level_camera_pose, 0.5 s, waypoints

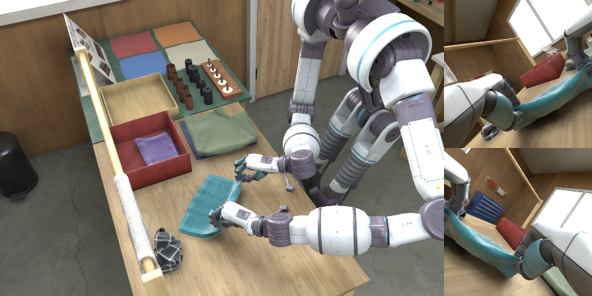R 28 1149 992, -52 83 18, -79 -55 27, 0, tips 21 47 153, 29 68 154, 6 67 153. L -51 1149 790, -49 84 24, 75 55 -36, 0, tips 23 -51 151, 29 -72 154, 6 -68 152. Base. Camera 1221, -3 71 71, 100 4 0
R507787498448583518421445527000t500500500i500500500m500500500 L487787447451584524575555464000t500500500i500500500m500500500 B500500500

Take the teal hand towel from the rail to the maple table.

R516795494446582518422443527000t504524491i500484493m500494497 L497795444449582525574557464000t500481492i500516494m500503498
